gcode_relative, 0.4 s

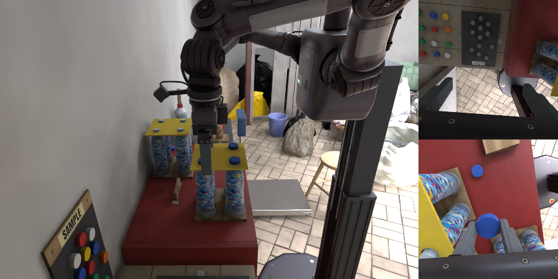R 491 -159 1131, 0 0 -100, -98 18 0, 36. L 455 428 1308, 0 0 -100, 0 -100 0, 110. Base. Camera 423 964 1602, 5 -90 -43, -100 -3 -4

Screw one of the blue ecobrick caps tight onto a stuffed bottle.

T1 G91 G1 X74.8 Y18.2 Z46.6 A0.3 B0.0 C17.8 S21.6
T2 G91 G1 X0.3 Y0.3 Z-0.2
